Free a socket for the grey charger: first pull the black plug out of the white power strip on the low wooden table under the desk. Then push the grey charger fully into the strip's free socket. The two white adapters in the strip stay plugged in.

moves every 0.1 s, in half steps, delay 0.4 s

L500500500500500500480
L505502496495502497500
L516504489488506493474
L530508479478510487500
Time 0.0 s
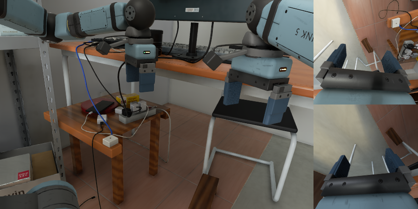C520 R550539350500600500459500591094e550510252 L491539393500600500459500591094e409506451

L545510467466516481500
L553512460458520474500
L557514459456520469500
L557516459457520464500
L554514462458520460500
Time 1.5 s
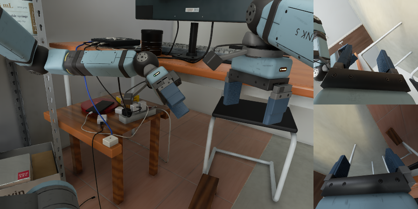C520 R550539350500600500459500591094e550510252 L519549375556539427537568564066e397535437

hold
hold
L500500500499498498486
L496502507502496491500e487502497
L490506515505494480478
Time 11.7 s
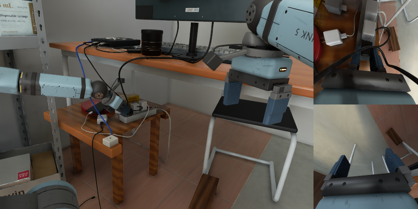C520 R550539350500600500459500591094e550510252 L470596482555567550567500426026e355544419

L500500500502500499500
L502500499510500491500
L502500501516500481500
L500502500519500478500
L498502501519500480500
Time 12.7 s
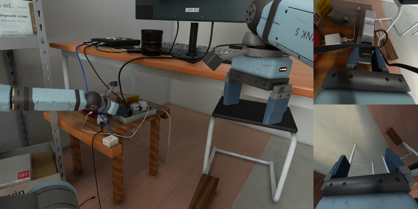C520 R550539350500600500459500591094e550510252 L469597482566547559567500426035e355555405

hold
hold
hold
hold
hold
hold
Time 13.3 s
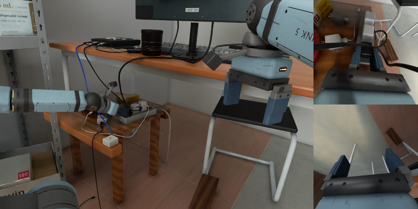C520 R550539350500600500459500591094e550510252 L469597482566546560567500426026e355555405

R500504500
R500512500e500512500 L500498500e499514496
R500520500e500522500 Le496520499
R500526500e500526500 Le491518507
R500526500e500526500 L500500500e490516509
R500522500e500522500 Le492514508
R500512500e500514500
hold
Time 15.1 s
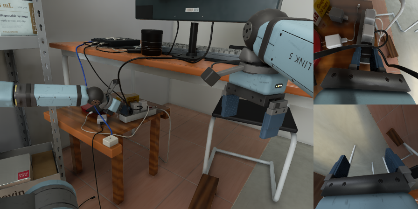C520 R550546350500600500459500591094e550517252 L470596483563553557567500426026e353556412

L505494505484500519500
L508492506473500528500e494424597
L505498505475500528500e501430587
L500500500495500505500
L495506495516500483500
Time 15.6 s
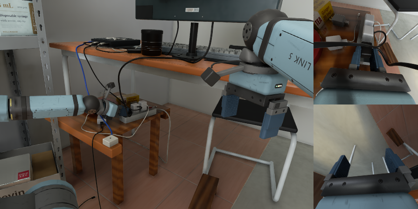C520 R550546350500600500459500591094e550517252 L470596483566545560568500426026e353560407

L492506492525500472500
L492498494527500472500
L498494499506500492500
L505492503482500517500e494454560
L508490506473500530500e498422598
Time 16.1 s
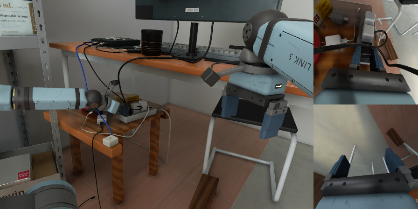C520 R550546350500600500459500591094e550517252 L470596482567543561567500426026e352561406

L507498504473500530500
L500500500495500505500
L493502496517500481500
L490504493528498467500
L490500493532500466500
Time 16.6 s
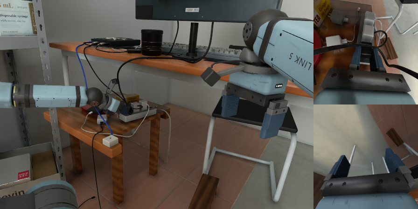C520 R550546350500600500459500591094e550517252 L471594483561557555567500426026e352551417

L494500493521500478500
hold
L500496500503500497500
hold
hold
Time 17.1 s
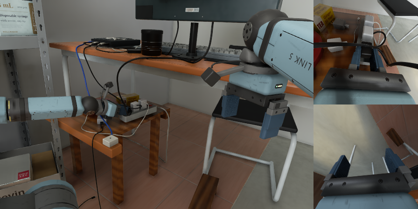C520 R550546350500600500459500591094e550517252 L469595482571531564567500426026e353567397

hold
L500496500503500497500
Le511516480
Le517522472
Le521524469
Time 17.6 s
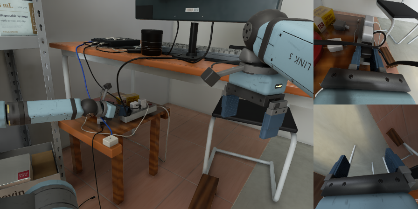C520 R550546350500600500459500591094e550517252 L469595482571530564567500426026e354567396

Le521524469
Le521524469
hold
hold
hold
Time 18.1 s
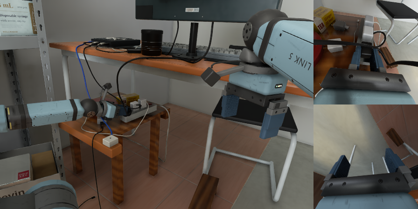C520 R550546350500600500459500591094e550517252 L469595482571529564567500426026e357572391

L505496503487500512500
L508492506475500528500e479446587
L510488507470500533500e476416621
L505496505473500528500e484412614
L498502501495500505500
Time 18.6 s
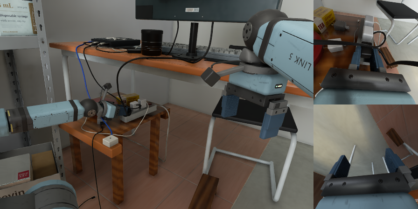C520 R550546350500600500459500591094e550517252 L469595482569536563567500426026e358572392

L493502496519500480500e489524461
L492502494530498467500
L492498494528500467500
L497498497506500492500
L505494503483500519500
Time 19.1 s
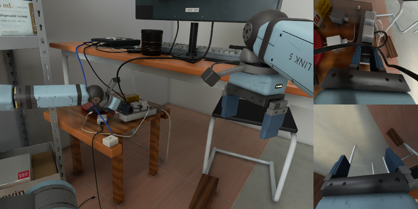C520 R550546350500600500459500591094e550517252 L470594483565549559567500426026e353560407

L508490508472500533500
L506494507473500530500
L500500500493500506500
L495500495519500478500
L492500492532500466500
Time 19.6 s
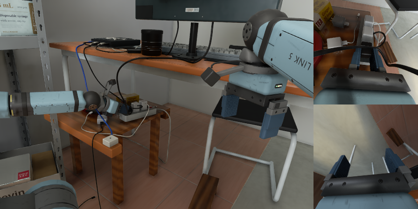C520 R550546350500600500459500591094e550517252 L470593483564550558568500426026e352557410

L492500492531500469500
L495498495513500486500
L501494502495500505500
L505492503487500514500
L502494501487500514500e493462550
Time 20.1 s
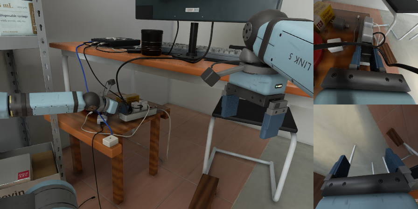C520 R550546350500600500459500591094e550517252 L469593482570533563567500426026e353566398

L501498502492500508500
L500500500497500505500
L500500500
hold
Le503504495
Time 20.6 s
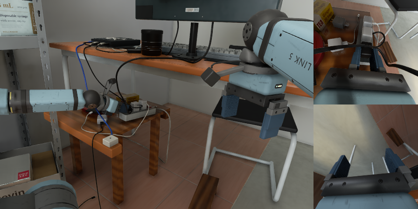C520 R550546350500600500459500591094e550517252 L469592482566544560567500426026e351559408

Le511522478
Le519538464
L500498500499498498500e525544456
Le528544453
Le532542452
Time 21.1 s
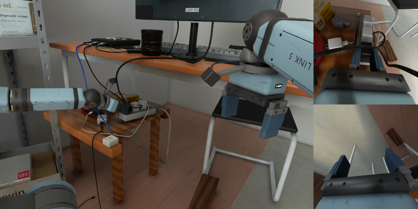C520 R550546350500600500459500591094e550517252 L469592482566546560567500426026e352560406

Le529532461
Le516516481
hold
hold
L500498500500500500500
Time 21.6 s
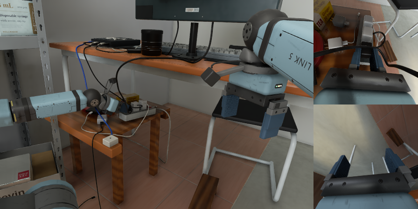C520 R550546350500600500459500591094e550517252 L469592482566546560568500426026e359570395

L502500501492500508500
L505500503484500517500e491464558
L505498505483500519500e487446578
L504500505486500516500e487446572
L498502501505500495500e480474524
L492502494525500472500e475508470
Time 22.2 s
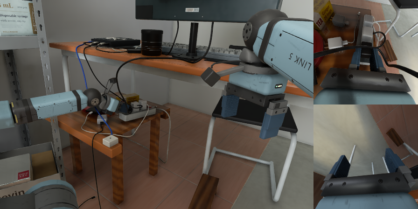C520 R550546350500600500459500591094e550517252 L470593483564551558568499426026e358567400

L491500490533500464500e488540428
L491500490530500467500e503548422
L497500497506500492500
L505494505481500522500
L511490509468500536500
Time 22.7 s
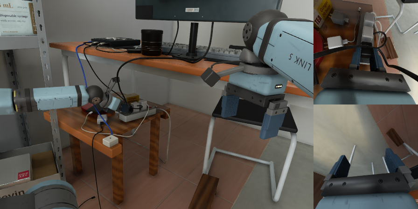C520 R550546350500600500459500591094e550517252 L470593483566545560568500426026e354565401

L508496508470500533500
L500498500493502506500
L492498494521502478500
L489502491533500464500
L489502491530498467500
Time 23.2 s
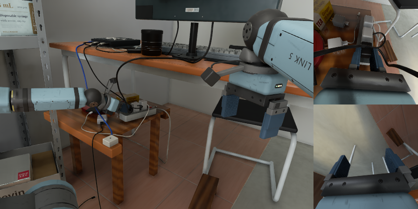C520 R550546350500600500459500591094e550517252 L470592483562554557568500427026e352552416

L497498497507498494500
L505496505481500520500e489446572
L511494509470502533500e491410615
L508498508472500533500e502414603
L501500502491500511500e500470535
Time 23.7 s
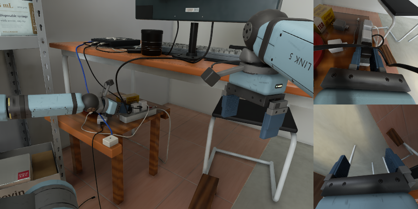C520 R550546350500600500459500591094e550517252 L469593481570533564568499426026e353565400

L495500495512500484500
L494500493524500473500
L492500494523500477500
L497500497507500494500
L502498501492500508500
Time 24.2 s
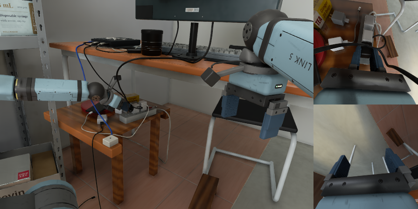C520 R550546350500600500459500591094e550517252 L470592483562554557567500426026e351554413

L503496503490500509500
hold
hold
L500500500501500502500
hold
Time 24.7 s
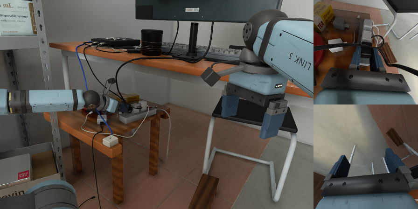C520 R550546350500600500459500591094e550517252 L469591482566544561567500426026e351557409

hold
L493500491
L486498479
L475500463e474508466
L468502453e464510454
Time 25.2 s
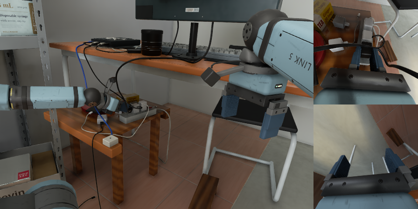C520 R550546350500600500459500591094e550517252 L469592482566546560567500426026e351557410

L463504448e461508451
L463510448e463506448
L469520455e473510449
L476528465e483512455
L485532477e493514467
